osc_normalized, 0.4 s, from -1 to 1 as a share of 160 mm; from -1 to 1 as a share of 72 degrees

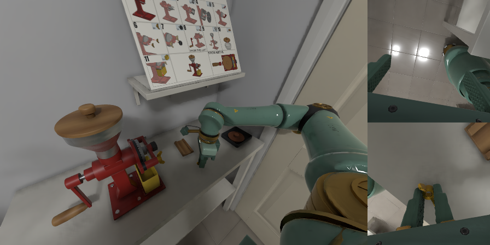R 390 -287 46, 0 12 -99, 82 -56 -7, 16. L 330 465 182, 0 0 -100, 0 -100 0, 110. Base. Head -34 34. Camera 171 -50 456, 68 -47 -56, -57 -83 0

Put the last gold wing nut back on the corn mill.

[0.155, 0.194, 0.053, 0.212, -0.028, 0.088, 1.00, 0.000, 0.000, 0.000, 0.000, 0.000, 0.000, -1.00, 0.000, 0.000, 0.000, 0.000, 0.000]
